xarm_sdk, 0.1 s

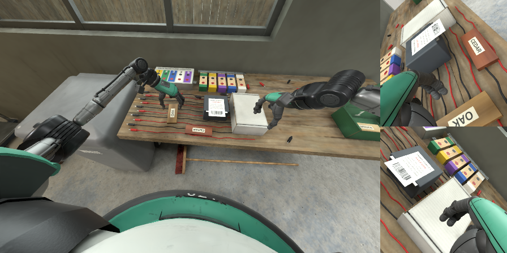R 427 -224 146, -9 -1 -100, 94 34 -8, 68, tips 15 5 125, 23 88 126, 6 88 125, -9 40 66, -21 40 59. L 520 165 65, 0 0 -100, -15 99 0, 67, tips 15 -6 124, 24 -88 125, 6 -88 125, -10 -40 66, -21 -39 60. Base. Head 8 53. Camera 92 10 527, 56 8 -82, 14 -99 -1
right.set_servo_cartesian([427.3, -223.9, 146.0, -175.2, -1.2, 109.9])
right.set_gripper_position(598)
right.move_thumb(15.0, 5.5, 124.6)
right.move_index(23.4, 87.8, 125.9)
right.move_middle(6.1, 88.3, 125.4)
right.move_ring(-9.5, 40.0, 65.6)
right.move_little(-21.1, 39.5, 59.4)
left.set_servo_cartesian([520.1, 164.9, 65.0, 179.8, 0.0, -171.7])
left.set_gripper_position(598)
left.move_thumb(14.6, -5.7, 124.2)
left.move_index(23.6, -88.0, 125.4)
left.move_middle(6.3, -88.5, 125.5)
left.move_ring(-10.2, -40.4, 66.1)
left.move_little(-21.5, -39.2, 59.6)
base.move(0.0, 0.0, 0.0)
head.move(7.9, 53.0)

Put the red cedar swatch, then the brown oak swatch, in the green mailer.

right.set_servo_cartesian([427.3, -223.8, 146.0, -175.2, -1.2, 109.9])
right.move_thumb(15.2, 6.2, 124.6)
right.move_index(23.4, 88.0, 125.9)
right.move_middle(6.0, 88.5, 125.5)
right.move_ring(-9.5, 39.9, 65.7)
right.move_little(-21.0, 39.5, 59.5)
left.set_servo_cartesian([520.1, 165.9, 31.7, 179.8, 0.0, -172.2])
left.set_gripper_position(600)
left.move_thumb(14.8, -5.5, 124.2)
left.move_index(23.5, -88.1, 125.4)
left.move_middle(6.3, -88.7, 125.5)
left.move_ring(-10.3, -40.2, 66.5)
left.move_little(-21.3, -39.2, 60.2)
